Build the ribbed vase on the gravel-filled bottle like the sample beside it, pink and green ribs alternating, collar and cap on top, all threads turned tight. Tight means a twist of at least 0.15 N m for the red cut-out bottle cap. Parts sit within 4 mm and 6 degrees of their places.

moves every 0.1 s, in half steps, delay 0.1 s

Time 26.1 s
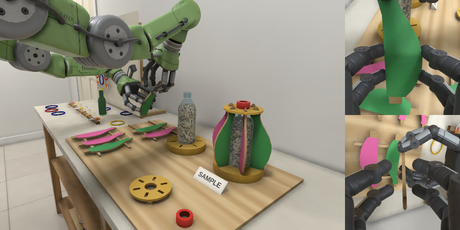C516 R483527444461586533435449556024t518480646i518520647m482520646r482480647e464494363 L475544452566550444435500424038t519527646i518473646m482473646r482527646e389500426

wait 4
L500498497
hold
hold
hold
Rt500483500i500511500m500487497r500514497
Rm500484494r500516494
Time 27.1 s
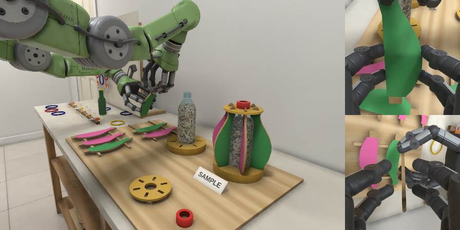C516 R483527444461586533435449556025t518479647i518520647m482520646r482480647e464494363 L475544452566550444435500424038t519527646i518473646m482473646r482527646e389500426

Rt500486500i500511500m500484494r500516494
Ri500511500m500485493r500515493
Rm500485492r500515492
hold
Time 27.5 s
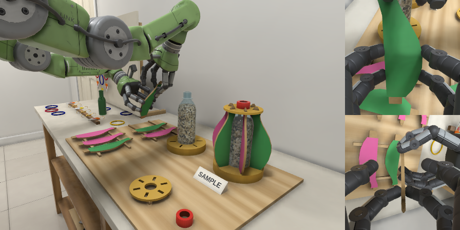C516 R483527444461586533435449556055t518463647i518534647m482509643r482492643e464494363 L475544452566550444435500424038t519527646i518473646m482473646r482527646e389500426

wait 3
Lt500488496i500518495m500518495r500482495
Lt500501500i500501500m500501500r500499500
Li500499500m500499500r500501500
Lt500501500i500499500m500499500r500501500
Lt500501500i500499500m500499500r500501500
Lt500502500i500499500m500499500r500502500
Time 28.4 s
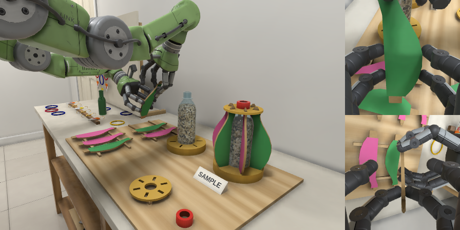C516 R483527444461586533435449556059t518463647i518538647m482508643r482493643e464494363 L475544452566550444435500424045t519531646i518470646m482470646r482530646e389500426

Li500498500m500499500
hold
Lm500498500r500501500
Li500499500r500501500
L497498500i500499500
R500500497 L494494503m500499500r500501500
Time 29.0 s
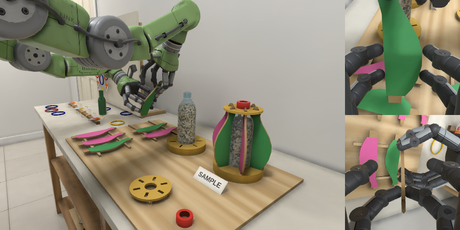C516 R483527444461586533435449556059t518463647i518538647m482508643r482493643e464494363 L475544452566550444435500424047t519532646i518469646m482468646r482532646e389500426

R501502493e501498501 L490490507t500501500i500499500e497508503
R503502491500498500500e500498497 L482486513
R501502484497496494500e496500496 L482486513500498506500
R498502476496492487500 L487492510497494514500
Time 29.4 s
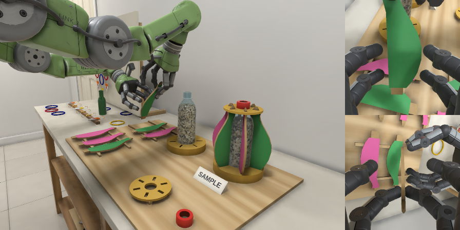C516 R484528443462587532433451556059t518463647i518538647m482508643r482493643e464494362 L472542455566551444436499423048t519532646i518468646m482468646r482532646e388500426

R488502463491486478500 L499506501496486527500
R478496451484480468500 L513518490496478538500
R472492440478474462500 L527526481498472548500
R471490433475470459500 L532534475498466554500
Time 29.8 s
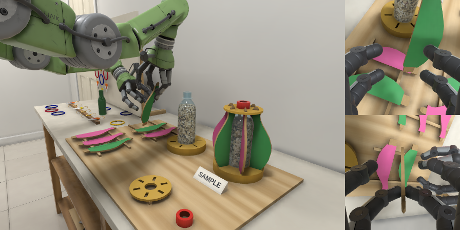C516 R481528433478596519418472549059t518463647i518538647m482508643r482493643e457492358 L474546454558566451450481415048t519532646i518468646m482468646r482532646e390498424

R481492431477464464500 L534534477499460555500
R499492429478462471500 L532530478502456555500e538492484
R526496427484458479500e487480485 L531522483505454552500e541486484
R550498426490456487500 L527518484508452549500
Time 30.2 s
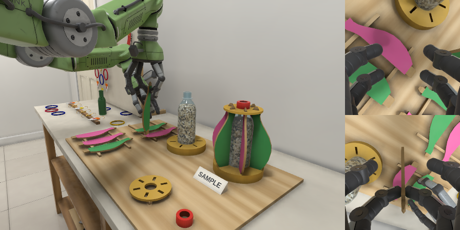C516 R481526418498600502404497527059t518463647i518538647m482508643r482493643e450488351 L481553451540586467488469406048t519532646i518468646m482468646r482532646e398496421

R570500431496452493500 L524514487511450547500
R581498439497448497500 L520506488513448546500
R588498455499444499500 L518500490515446542500
R593498476499442499500 L517498491519448538500
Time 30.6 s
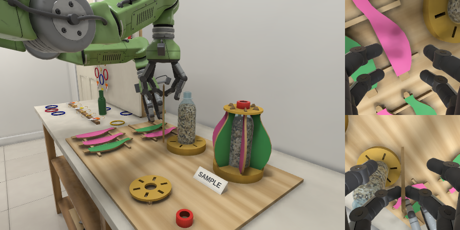C516 R498526405500600500401500489059t518463647i518538647m482508643r482493643e453485346 L485556449518597485533480408048t519533646i518468646m482468646r482532646e408489418

R589500497499444499500 L513498493519454532500
R581500514500448500500 L510500496516464524500
R564502526501454499500 L506504497512476514500
R544504532500464497500 L501508499507486507500
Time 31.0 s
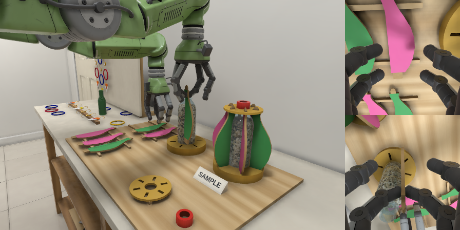C516 R516527407499600500412499453059t518463647i518538647m482508643r482493643e464480353 L487556448501600499559498419048t519533646i518468646m482468646r482532646e417483416

R523506528500476497500 L497506497
R507506521501488499500
R499506513 L496500499
R497504506501498499500
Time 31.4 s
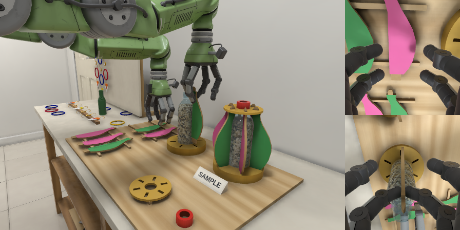C516 R519529412499600499418499443059t518463647i518538647m482508643r482493643e467480357 L487557448500600500561500421048t519533646i518468646m482468646r482532646e417483415

R496502501
R497500500501500499500
hold
hold
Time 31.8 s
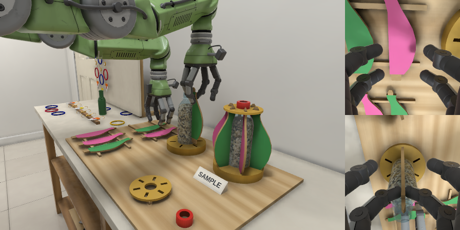C516 R519529412500600500418500443059t518463647i518538647m482508643r482493643e467480357 L487557448500600500561500421048t519533646i518468646m482468646r482532646e418483416

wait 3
R496498499 L497498500
hold
hold
R497498500 L496498499
hold
Le501512501
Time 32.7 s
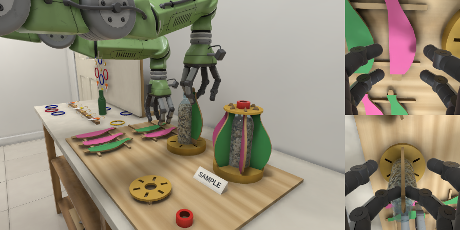C516 R519529412500600500418500443059t518463647i518538647m482508643r482493643e467480357 L487557448500600500561500421048t519533646i518468646m482468646r482532646e417483416

L497504500
R499500499 L497514500
R501500499 L497522500
R501504499500502500500 L496534499
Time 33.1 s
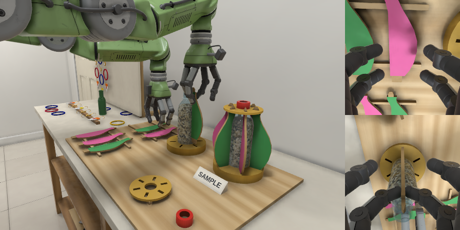C516 R519530412500600500418500443059t518463647i518538647m482508643r482493643e467481357 L487560449500600500561500421048t519533646i518468646m482468646r482532646e417486416

R500504500 L496540499
R499506499 L497538500
R499510499 L497530500500500500500
R499516499 L497524500
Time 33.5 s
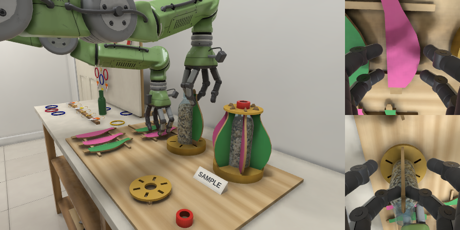C516 R520531412500600500417500444059t518463647i518538647m482508643r482493643e467482357 L487569449500600500561500421048t519533646i518468646m482468646r482532646e419488416

R497516500 L497514500
R496516499 L496510499
R496512499
R497508497
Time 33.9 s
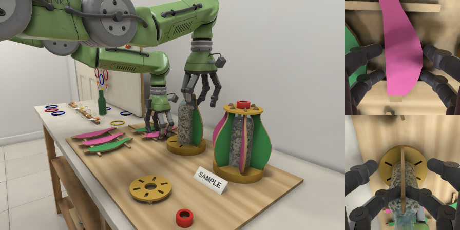C516 R519535412500600500417500444059t518463647i518538647m482508643r482493643e467484356 L487571449500600500561500421048t519533646i518468646m482468646r482532646e419488416

R499502499
hold
hold
Rt500506500i500494500m500508504r500492504 Lt500496500i500505500m500505500r500495500
Rt500511500i500488500
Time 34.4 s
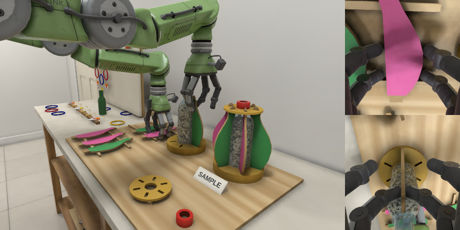C516 R520535412500600500417500444057t518464647i518537647m482509643r482492643e467484356 L487571449500600500561500421047t519532646i518468646m482469646r482532646e419488416

Rt500512500i500488500 Lt500496500
Rt500512500i500487500 Lt500500501i500501500m500501500r500499500
Rt500504499i500494498m500499499r500500499 Lt500488497i500517495m500517495r500483495
Rt500510496i500484494m500488494r500511494 Lt500476492i500534487m500534487r500466487
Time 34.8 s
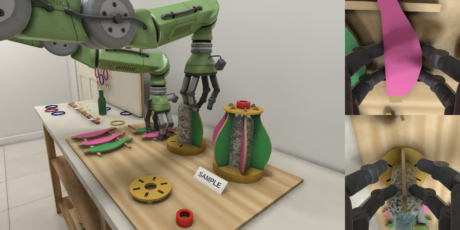C516 R520536412500600500417500444029t518478647i518523647m482516646r482485646e467484356 L487571449500600500561500421041t519529647i518472646m482472646r482528646e419488416

Rt500502500i500497500m500504501r500495501 Lt500468486i500543478m500543478r500456478
Rm500507502r500492502 Lt500471487i500541480m500541480r500459480
Rt500498502m500511503r500489503 Lt499473489i500538482m500539482r500461482
Rm500505501r500495501 Lt499474490i500537483m500538483r500463483
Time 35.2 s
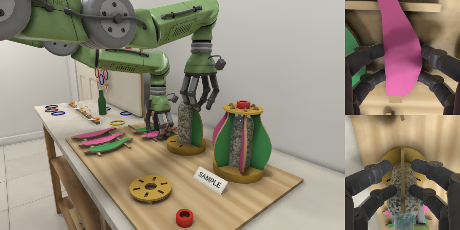C516 R520536412500600500417500444023t518480646i518519647m482518646r482482646e467484356 L487571449500600500561500421038t519527646i518473646m482473646r482527646e419488416

R499494499 L497494500t499475491i500537484m500537484r500464484
R499488499 L497484503i500536484
R500476497 L497472506
R500462494 L497458509499502499500
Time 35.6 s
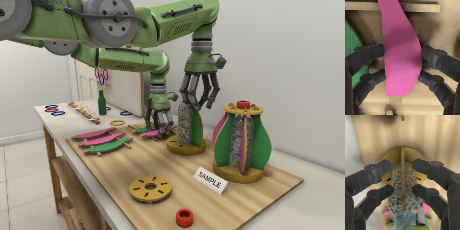C516 R520533412500600500417500444023t518480647i518520647m482520647r482480647e467483356 L487568449500600500561500421038t519527646i518473646m482473646r482527646e418488417

R494452497500506500500 L496452507494510494500t499476491i500535485m500536485r500465485
R489446503500516500500 L493456507491518489500
R478450514500532500500 L490470504487530482500
R464458526499552501500 L490486502483540472500
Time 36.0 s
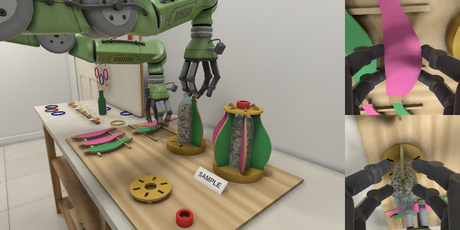C516 R518523413500600501411501454023t518480647i518520647m482520647r482480647e467478357 L486560451508600494550491414038t519527646i518473646m482473646r482527646e414487418

R451470539500566503500 L489498497481548465500
R443478548504574507500e493498524 L487500496484554459500
R439488552509574517500e495496517 L486494497487554454500
R440492550513570527500e502504513 L484490499488552452500e473520507
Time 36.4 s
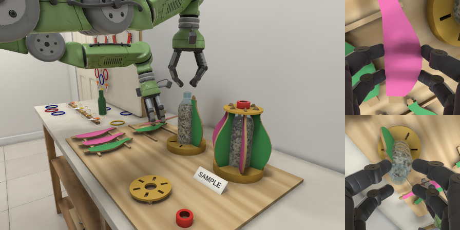C516 R507518423495600504400495504023t518480647i518520647m482520647r482480647e465478361 L484559450530592475509472405038t519527646i518473646m482473646r482527646e403495419

R443494550516564535500 L483482500491550449500
R444498552519558541500e510516507 L479476502494548446500e461530515
R447502549518552542500 L475472503496546443500
R450504546515546542500 L473464507501544442500
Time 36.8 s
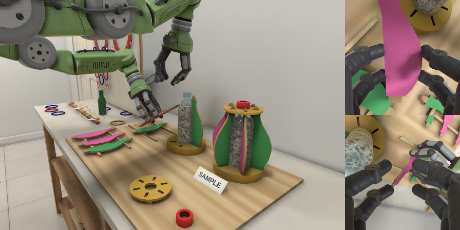C516 R494518434474594521416467543024t518480647i518520647m482520647r482480647e466481362 L481554450551575457465473410038t519527646i518473646m482473646r482527646e395500422

R455512540512536534500 L472460512503538442500
R462524533509524525500 L472464512503530448500
R468532525506514517500 L475470509502522458500
R478532517503506508500 L480478506502516472500
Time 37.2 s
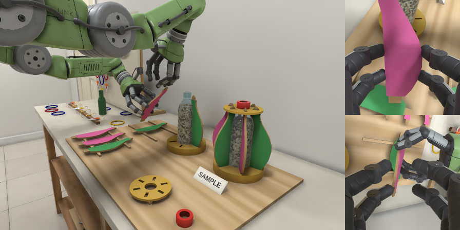C516 R486522442461586533434450555024t518480647i518520647m482520647r482480647e465490362 L476546452564554446439494421038t519527646i518473646m482473646r482527646e389503424

R485528510 L489486503503510483500
R490520507 L496492501
R493512502
hold
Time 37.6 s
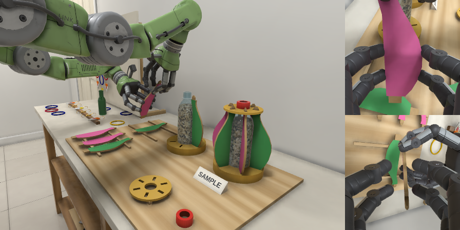C516 R483527444461586533435449556024t518480647i518520647m482520647r482480647e464492363 L475544453566550444435500424038t519527646i518473646m482473646r482527646e388503425

hold
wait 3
R501498499 L500500497
hold
L500498497
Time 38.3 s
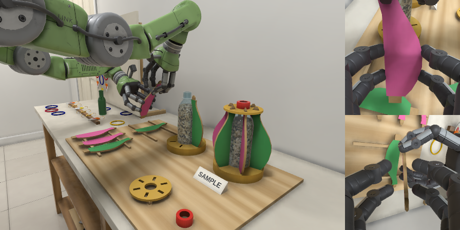C516 R484527444461586533435449556024t518480647i518520647m482520647r482480647e464492363 L475544453566550444435500424038t519527646i518473646m482473646r482527646e388503425

hold
hold
Rt500487500i500511500m500491500r500509500
Rt500482500m500484494r500516494
Rt500485500i500512500m500484494r500516494
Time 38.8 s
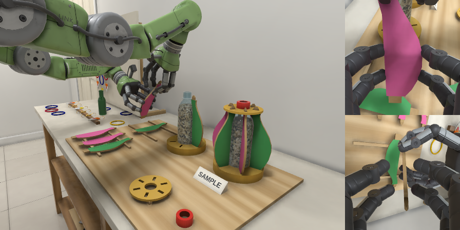C516 R484527444461586533435449556041t518470647i518527647m482513646r482487646e464492363 L475544453566550444435500424038t519527646i518473646m482473646r482527646e388503425

Ri500511500m500484493r500516493
Rm500485492r500515492
Rm500485492r500515492
hold
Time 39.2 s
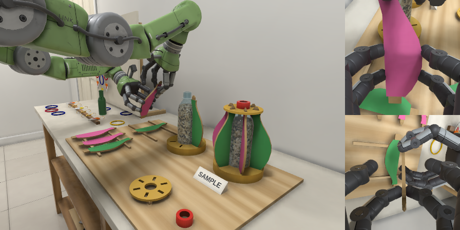C516 R483527444461586533435449556058t518463647i518537647m482509644r482494643e464492363 L475544453566550444435500424040t519528646i518472646m482472646r482527646e388503425

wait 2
Lt500487496i500519494m500519494r500481494
Lt499500500i500501500m500501500r500499500
Lt500501500i500499500m500499500r500501500
R500498497 Lt500501500i500499500m500499500r500501500
Lt500501500i500499500m500499500r500501500
Lt500501500i500499500m500499500r500501500
Lt500501500r500501500
Lr500501500
hold
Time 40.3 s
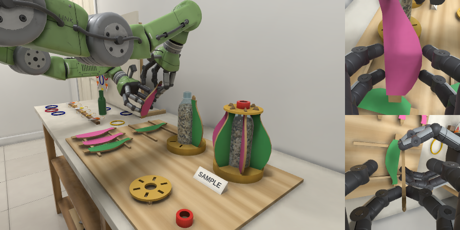C516 R484527444461586533435449556058t518463647i518537647m482509643r482494642e464492363 L475544453566550444435500424045t519531646i518470646m482470646r482530646e388503425

Li500499500m500499500r500502500
R500500497 L497498500i500498500
R501500496 L494494503t500501500m500498500
R503502494 L489490506
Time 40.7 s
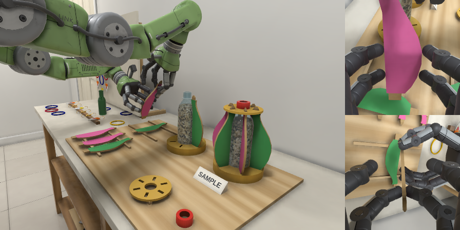C516 R484527444461586533435449556058t518463647i518537647m482509643r482494642e464492363 L475544453566550444435500424046t519531646i518469646m482469646r482531646e388502426

R506502494 L480486512r500501500
R511502497500494494500 L473486513500498506500
R521502501498484484500 L468492510497494514500
R530500509497474475500 L462504499496486527500
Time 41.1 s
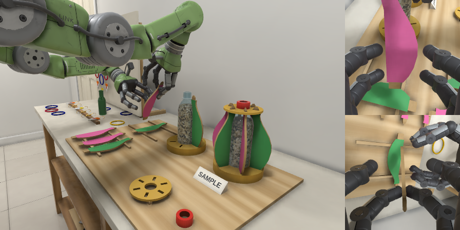C516 R486528444462587532432450553058t518463647i518537647m482509643r482494642e465491364 L470542455565552445436498423048t519532646i518468646m482468646r482532646e386502426

R540496519495462468500 L459518488496480538500
R547492526492452462500 L456528479495474548500
R551490530489446459500 L452534475497466555500
R553492529488442461500 L447536474498460557500
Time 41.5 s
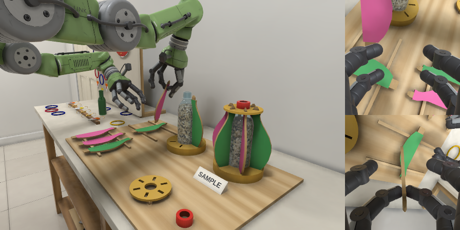C516 R496528448476595518409472531058t518463647i518537647m482509643r482494642e469480375 L461547453556568453454478414048t519532646i518468646m482468646r482532646e382502417

R551492525485440463500 L444530474501458554500
R551492513488438469500 L440524478504456554500
R554492499490434476500e516468529 L439518480506454551500
R556496479494428483500e519486510 L436512483509450548500e488496478
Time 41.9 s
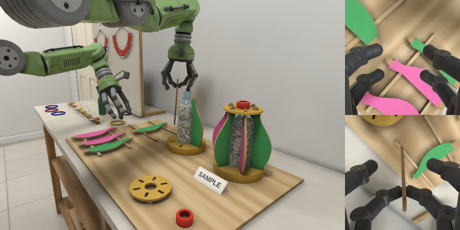C516 R507527452495600503401495488058t518463647i518537647m482509643r482494642e472469384 L448554449537588469495469405048t519532646i518468646m482468646r482532646e376501406

R559498462498424490500 L435508484512448545500
R556500448500422497500e522504477 L433502485515448542500e486500478
R550498446500420497500 L433498485518450539500
R542498443500418497500e515514470 L442498488519456532500
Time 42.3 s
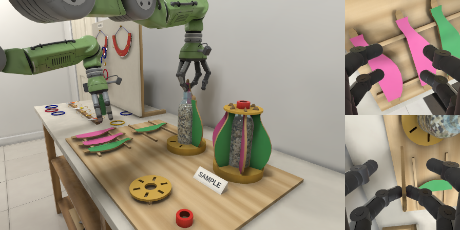C516 R520527444500600500422500437058t518463647i518537647m482509643r482494642e476469380 L434555447515598487539482409048t519532646i518468646m482468646r482532646e370501398

R533498443500418500500 L453502491516464524500
R522500443500420500500 L469508495510476515500
R512502445500424500500e498516465 L483510497504488510500
R504502450499432499500e494520469 L491508497503494506500
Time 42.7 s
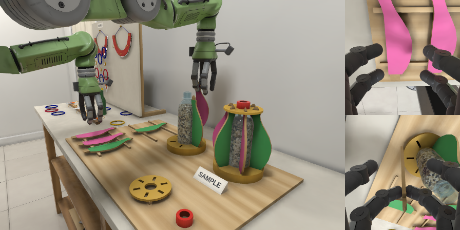C516 R526527433500600501470501405058t518463647i518537647m482509643r482494642e477472372 L425556446502600499560499420048t519532646i518468646m482468646r482532646e367500394

R498506459499446499500 L497504497501498501500
R493508473500462500500
R491510483500478500500
R491506492
